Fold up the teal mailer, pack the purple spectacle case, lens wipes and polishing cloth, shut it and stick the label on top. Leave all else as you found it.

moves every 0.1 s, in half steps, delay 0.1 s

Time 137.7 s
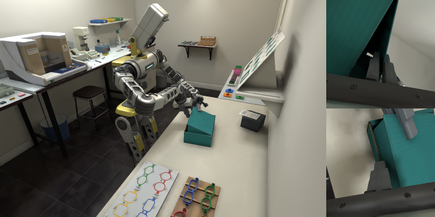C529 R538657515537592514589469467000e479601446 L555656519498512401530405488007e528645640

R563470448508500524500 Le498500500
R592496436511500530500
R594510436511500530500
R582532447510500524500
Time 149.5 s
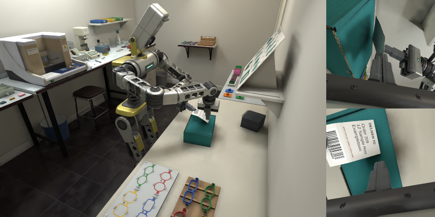C529 R563651493509597524594500465000e491596454 L547650510570517431512402488000e541640609

L488502447500498500500e485510443
L496500475
hold
hold
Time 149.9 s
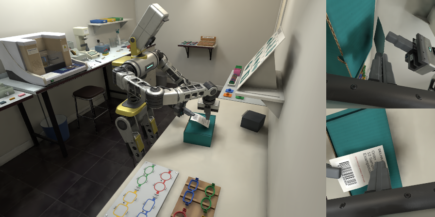C529 R563651493509597524594500465000e491596454 L545650501572517432512402488000e540642602

L500520502
R500504500 L500538502
R500522500500496500500 L497540504
R500542498500492500500 L496532501
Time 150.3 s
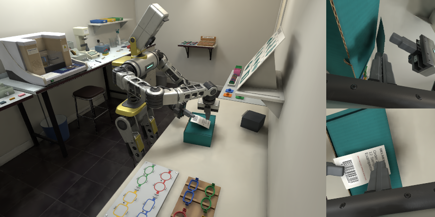C529 R563651493509597524594500465000e491597454 L545654501572517432512402488000e539643602

R500550498 L498524502
R498546500 L498516500
R498536500 L500508500
R498528500
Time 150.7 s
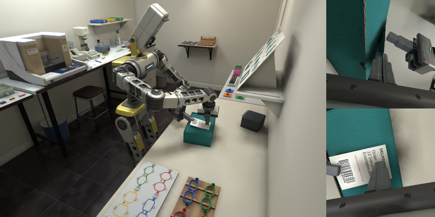C529 R563661493508597525595500468000e491602455 L544660501571517432512402488000e537645603

R498516500
hold
hold
L500494500500500500512
